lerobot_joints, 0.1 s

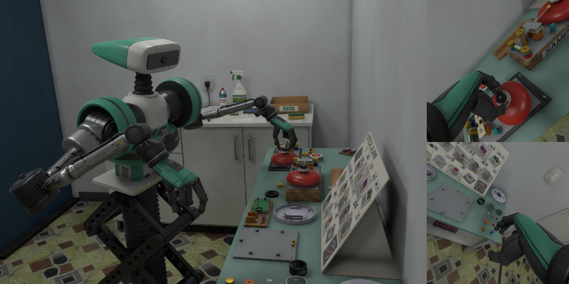R joints -5 69 32 128 70 -82 21, 429 -363 192, 0 0 -100, 100 9 0, 49, tips 15 14 124, 24 79 125, 6 79 125, -10 40 66, -21 39 60. L joints -37 50 57 114 71 -68 -7, 355 542 81, -1 1 -100, -100 -7 1, 31, tips 16 -24 124, 24 -70 125, 6 -71 125, -9 -40 60, -22 -39 55. Torso joints 238. Base. Camera 995 -1192 648, -48 83 -28, 88 48 -7
{"right_j1.pos": -4.7, "right_j2.pos": 69.0, "right_j3.pos": 31.8, "right_j4.pos": 127.6, "right_j5.pos": 70.2, "right_j6.pos": -82.2, "right_j7.pos": 20.6, "right_grip.pos": 51, "right_thumb_x.pos": 15.3, "right_thumb_y.pos": 14.3, "right_thumb_z.pos": 124.0, "right_index_x.pos": 24.1, "right_index_y.pos": 78.6, "right_index_z.pos": 125.1, "right_middle_x.pos": 6.2, "right_middle_y.pos": 78.7, "right_middle_z.pos": 124.7, "right_ring_x.pos": -9.9, "right_ring_y.pos": 40.0, "right_ring_z.pos": 65.9, "right_little_x.pos": -21.0, "right_little_y.pos": 39.3, "right_little_z.pos": 59.8, "left_j1.pos": -37.5, "left_j2.pos": 50.5, "left_j3.pos": 57.1, "left_j4.pos": 113.6, "left_j5.pos": 70.7, "left_j6.pos": -68.0, "left_j7.pos": -7.3, "left_grip.pos": 33, "left_thumb_x.pos": 15.5, "left_thumb_y.pos": -24.1, "left_thumb_z.pos": 123.7, "left_index_x.pos": 23.9, "left_index_y.pos": -70.2, "left_index_z.pos": 125.2, "left_middle_x.pos": 5.9, "left_middle_y.pos": -70.5, "left_middle_z.pos": 125.5, "left_ring_x.pos": -9.3, "left_ring_y.pos": -40.2, "left_ring_z.pos": 60.4, "left_little_x.pos": -21.6, "left_little_y.pos": -39.2, "left_little_z.pos": 55.2, "t1.pos": 238.1, "forward.pos": 0.0, "left.pos": 0.0, "turn_left.pos": 0.0}

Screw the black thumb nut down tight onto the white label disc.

{"right_j1.pos": -4.7, "right_j2.pos": 69.1, "right_j3.pos": 31.7, "right_j4.pos": 127.5, "right_j5.pos": 70.2, "right_j6.pos": -82.1, "right_j7.pos": 20.6, "right_grip.pos": 52, "right_thumb_x.pos": 15.4, "right_thumb_y.pos": 14.0, "right_thumb_z.pos": 123.9, "right_index_x.pos": 24.1, "right_index_y.pos": 78.6, "right_index_z.pos": 125.0, "right_middle_x.pos": 6.2, "right_middle_y.pos": 78.6, "right_middle_z.pos": 124.6, "right_ring_x.pos": -9.9, "right_ring_y.pos": 40.0, "right_ring_z.pos": 65.9, "right_little_x.pos": -21.5, "right_little_y.pos": 39.3, "right_little_z.pos": 59.1, "left_j1.pos": -36.5, "left_j2.pos": 50.3, "left_j3.pos": 52.6, "left_j4.pos": 122.0, "left_j5.pos": 46.9, "left_j6.pos": -73.9, "left_j7.pos": 32.9, "left_grip.pos": 33, "left_thumb_x.pos": 15.7, "left_thumb_y.pos": -23.7, "left_thumb_z.pos": 123.8, "left_index_x.pos": 23.8, "left_index_y.pos": -70.7, "left_index_z.pos": 125.2, "left_middle_x.pos": 5.9, "left_middle_y.pos": -70.4, "left_middle_z.pos": 125.4, "left_ring_x.pos": -9.3, "left_ring_y.pos": -40.2, "left_ring_z.pos": 62.2, "left_little_x.pos": -21.6, "left_little_y.pos": -39.1, "left_little_z.pos": 57.0, "t1.pos": 238.1, "forward.pos": 0.0, "left.pos": 0.0, "turn_left.pos": 0.0}
